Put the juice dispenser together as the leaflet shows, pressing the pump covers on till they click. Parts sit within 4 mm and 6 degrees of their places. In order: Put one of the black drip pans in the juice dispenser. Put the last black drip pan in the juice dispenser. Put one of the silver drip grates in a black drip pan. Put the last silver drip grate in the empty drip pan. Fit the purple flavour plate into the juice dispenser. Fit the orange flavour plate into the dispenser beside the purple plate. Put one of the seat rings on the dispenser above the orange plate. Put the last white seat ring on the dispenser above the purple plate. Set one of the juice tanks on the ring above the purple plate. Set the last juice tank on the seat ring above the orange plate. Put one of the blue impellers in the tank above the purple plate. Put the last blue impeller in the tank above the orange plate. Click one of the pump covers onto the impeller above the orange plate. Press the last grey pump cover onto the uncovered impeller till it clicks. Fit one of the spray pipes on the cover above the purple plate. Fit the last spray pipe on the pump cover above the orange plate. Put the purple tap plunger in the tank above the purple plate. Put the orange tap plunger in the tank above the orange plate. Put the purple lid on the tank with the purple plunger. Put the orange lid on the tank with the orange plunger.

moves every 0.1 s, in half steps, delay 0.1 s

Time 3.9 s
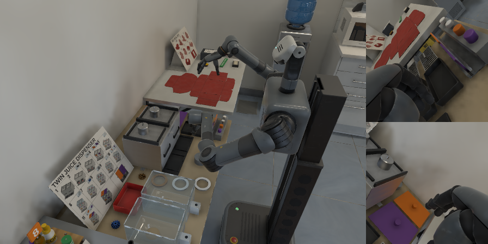C536 R539686633492600500401492506096t517487622i529606623m506607625r482607621e640691625 L520759581483598512471507404029t517476624i526430625m506430625r487460567e533706465

L526512541
L516504524
hold
hold
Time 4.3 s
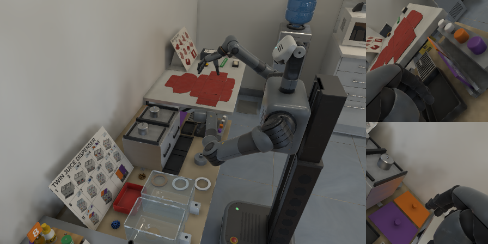C536 R539686633492600500401492506096t517487622i529606623m506607625r482607621e640691625 L527763591483598512472507404029t517476624i526430625m506430625r487460567e537707475

hold
hold
L501514504500502500500
L501528506t500496500i500503500m500503500
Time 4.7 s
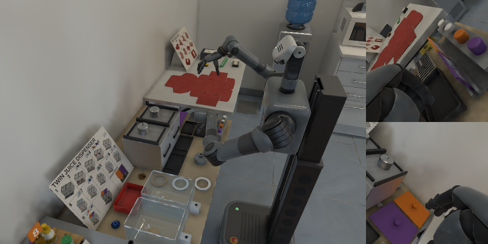C536 R539686633492600500401492506096t517487622i529606623m506607625r482607621e640691625 L527763591483598513472507404029t517476624i526430625m506430625r487460567e537707474

L501536504t500494500i500505500m500505500
L500536502i500505500m500505500
L500532500t500495500i500505500m500505500
L502528500t500496500i500505500m500505500
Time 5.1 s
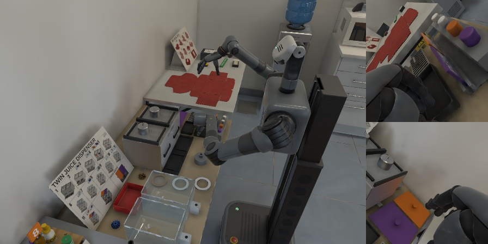C536 R539686633492600500401492506096t517487622i529606623m506607625r482607621e640691625 L527771592483598513471507405019t517471624i525435625m506435625r487460567e539709477

L502516500t500496500i500505500m500505500
L500504500500500502500t500496500i499505500m500505500
Lt500496500i499505500m500505500
Lt500495500i499506500m500505500
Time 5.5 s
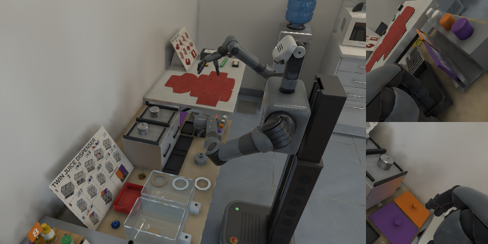C536 R539686633492600500401492506096t517487622i529606623m506607625r482607621e640691625 L527774592482598513471507405008t517466624i525441625m506441625r487460567e540710477

Lt500495500i499506500m500506500
Lt500495500i500505500m500505500
Lt500497499i500503499m500502499
Lt501489496i500506497m500504497r500500498
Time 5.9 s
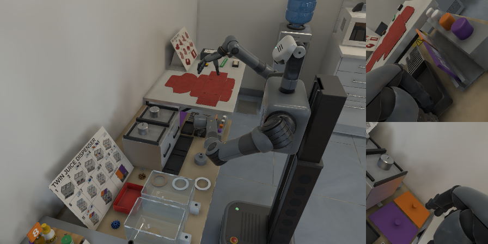C536 R539686633492600500401492506096t517487622i529606623m506607625r482607621e640691625 L527773592482598513471507405000t517463624i524446626m506446626r487460567e540710477

L500498500t502482493i499509496m500507495r500500497
L500484500t502480492i499510496m500508495r500500497
L500468500i499511496m500509496r500500497
L500464500r500500497
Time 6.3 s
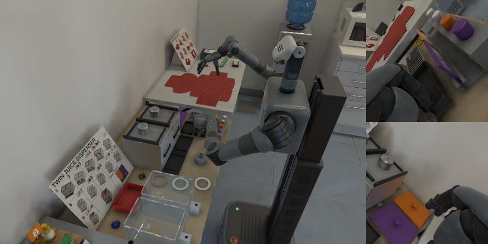C536 R539686633492600500401492506096t517487622i529606623m506607625r482607621e640691625 L527772592482598513471507405000t517461623i524446625m506446624r487460564e540709477

L500470500r500500497
L500482500m500509495r500500497
hold
Lr500499497
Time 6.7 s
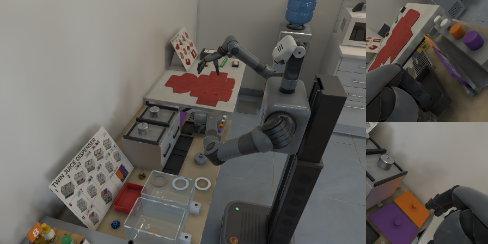C536 R539686633492600500401492506096t517487622i529606623m506607625r482607621e640691625 L527766592482598513471507405000t517460623i524446625m506447624r487459560e538708476

hold
L500498498
L499490492506502497500r500499499
L495480481509506495500
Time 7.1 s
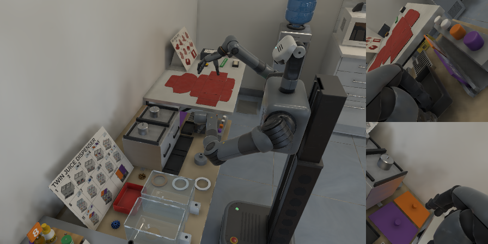C536 R539686633492600500401492506096t517487622i529606623m506607625r482607621e640691625 L527766592482598513471507405000t517460623i524446625m506447624r487459557e538708476

L489466465509506493500
L477458451509504493500e471486440
L458468435509504495500
L440484424509506495500
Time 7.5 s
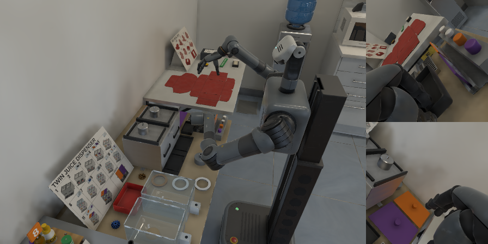C536 R539686633492600500401492506096t517487622i529606623m506607625r482607621e640691625 L523758583487597521468516407000t517460623i524446625m506447624r487458557e532706462

L431506419507504495500
L432524421506502497500
L437530430504502497500
L444528438
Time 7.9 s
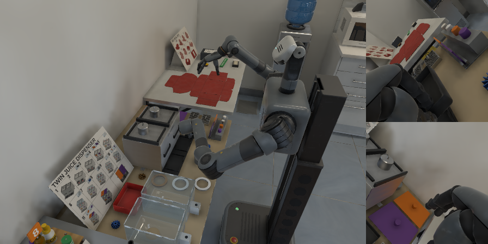C536 R538686633492600500401492506096t517487622i529606623m506607625r482607621e640691625 L508761566490596527466522409000t517460623i524446625m506447624r487458557e530704448

R500500500 L456522452
L469514468
L484506484
hold
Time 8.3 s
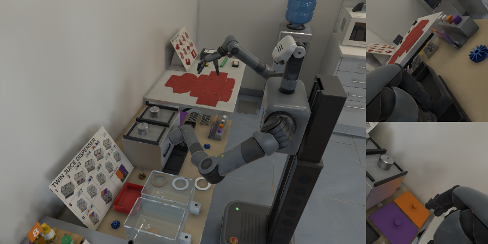C536 R538686633492600500401492506096t517487622i529606623m506607625r482607621e640691625 L500765557491596527465522409000t517460623i524446625m506447624r487458557e530703445

L500500500
hold
L498502500
L492510503
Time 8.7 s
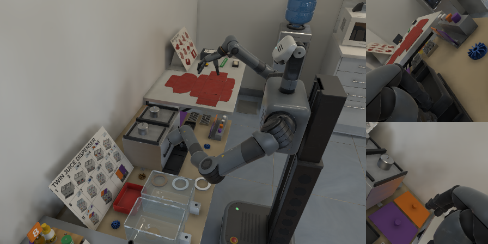C536 R538686633492600500401492506096t517487622i529606623m506607625r482607621e640691625 L499765557491596527465522409000t517460623i524446625m506447624r487458557e530703445

L487518506502500500500
L489522506
L492522503502502500500
L498520502
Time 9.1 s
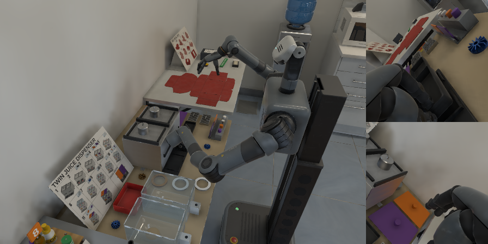C536 R538686633492600500401492506096t517487622i529606623m506607625r482607621e640691625 L497769558491596527465523409000t517460623i524446625m506447624r487458557e531705449

L500516500
L500510500t504482493i499512495m500508496
hold
hold
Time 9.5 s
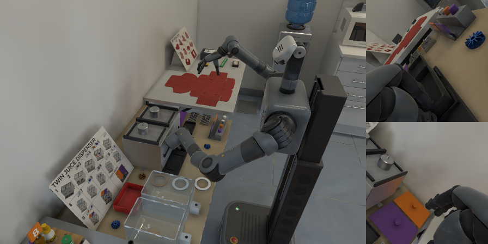C536 R539686633491600500401492506096t517487622i529606623m506607625r482607621e640691625 L497771558491596528465523409000t517460623i524446625m506447624r487458557e532706450

hold
L504506499
L504506501
hold
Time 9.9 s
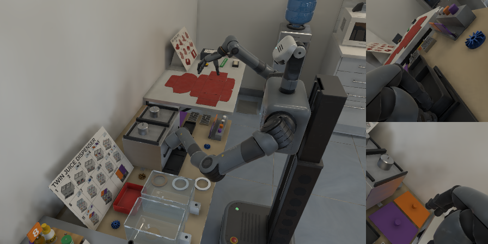C536 R539686633492600500401492506096t517487622i529606623m506607625r482607621e640691625 L497771558491596528465523409000t517460623i524446625m506447624r487458557e532706450

L502506502
L498506502
hold
L498506498
L497506496
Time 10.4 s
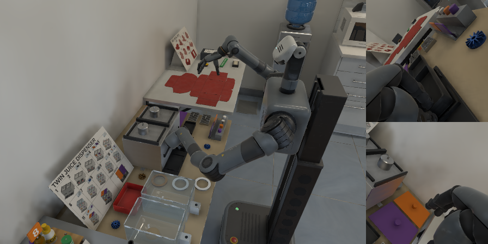C536 R539686633492600500401492506096t517487622i529606623m506607625r482607621e640691625 L497771558491596528465523409000t517460623i524446625m506447624r487458557e532706450

L497506494
L499506494
L501506494
L503506493
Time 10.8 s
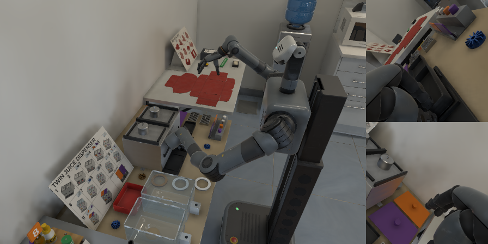C536 R539686633492600500401492506096t517487622i529606623m506607625r482607621e640691625 L497771558491596528465523409000t517460623i524446625m506446625r487458557e532706450

L506506497
L505504503
hold
L503502506
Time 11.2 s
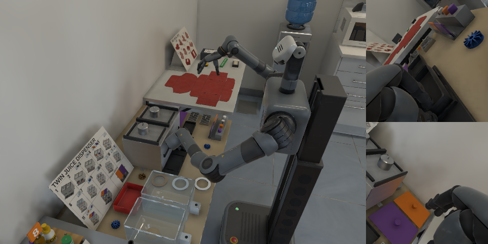C536 R538686633492600500401492506096t517487622i529606623m506607625r482607621e640691625 L497772558491596528465523409000t517461623i524446625m506447624r487458557e532706449

L501502504
L498502502
hold
hold
hold
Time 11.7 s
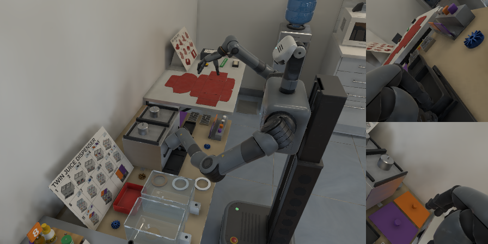C536 R539686633492600500401492506096t517487622i529606623m506607625r482607621e640691625 L497772558491596528465523409000t518461623i524446625m506447624r487458557e532706450

Lt501491497i499506498m500504498
L500500502t500501500i500501500m500501500
Li500499500m500499500
Lt500501500i500498500m500498500
Lt500502500m500497500
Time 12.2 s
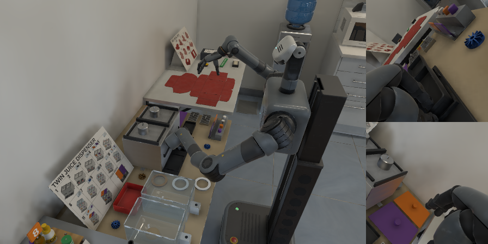C536 R539686633492600500401492506096t517487622i529606623m506607625r482607621e640691625 L497772558491596528465523409001t518463624i524445625m506446625r486458557e532706450

Lt500503500i500497500m500497500
Lt500509500i501492499m500493500r500501504
Lt499510500i501493499r500501505
Lt499509500m500495500r500501505
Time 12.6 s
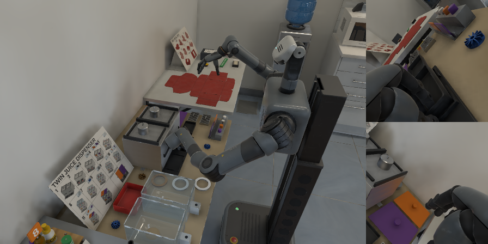C536 R539686633492600500401492506096t517487622i529606623m506607625r482607621e640691625 L497772558491596528465523409011t518468623i525440625m506440625r487458559e532706450

Lt499502500r500501505
Rr500499500 Lt500498500r500501505
Rr502480501 Lt500497500
Rr504449488
